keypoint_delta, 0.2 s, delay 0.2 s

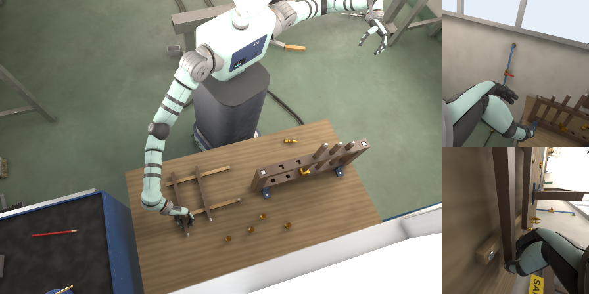R -136 1198 178, 20 71 -68, 96 0 29, 12, tips 13 27 105, 19 51 104, 4 51 103. L 621 840 840, -54 50 -68, -79 0 62, 56, tips 13 -5 104, 18 -74 106, 4 -74 105. Base. Camera 1224, 1 91 42, 100 -1 0

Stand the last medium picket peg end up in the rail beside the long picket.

R500473499511499504489499498t500511497i500495498m500495498 L500500500503500497496500502t500500500i500500500m500500500 B500500500
